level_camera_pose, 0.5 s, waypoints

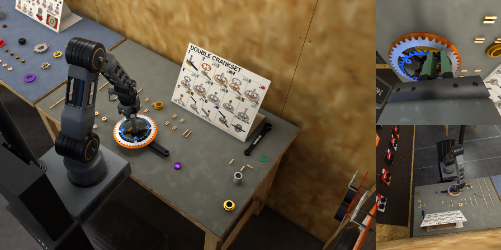R -256 1197 1024, 0 100 0, 44 0 90, 14. Base. Camera 1273, 0 78 63, 100 0 0
R436799506500600500544500590014 B500500500

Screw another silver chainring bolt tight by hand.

R438799508500600500591500541000
